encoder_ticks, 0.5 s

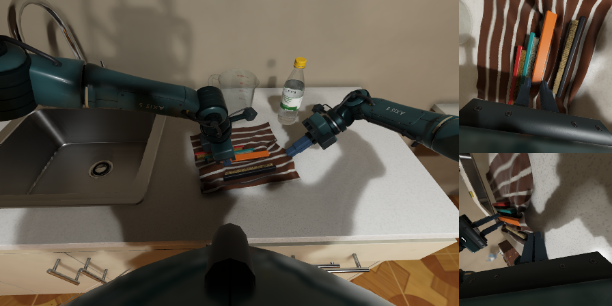R joints 72 36 -93 52 -41 77 -15, 531 -177 936, -21 74 -64, 19 -61 -77, 2. L joints 94 16 -115 89 -96 56 0, 501 11 947, 21 -13 -97, -96 -23 -18, 19. Torso joints 476. Base. Head 0 48. Camera 108 0 1402, 67 0 -74, 0 -100 0
2869,2458,991,2642,1577,2923,1872,2,3122,2225,742,3066,952,2683,2046,19,476,0,0,2048,2049,2594

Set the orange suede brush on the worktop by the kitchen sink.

2871,2460,990,2641,1575,2924,1873,3,3119,2220,739,3059,951,2687,2049,13,476,0,0,2048,2049,2593
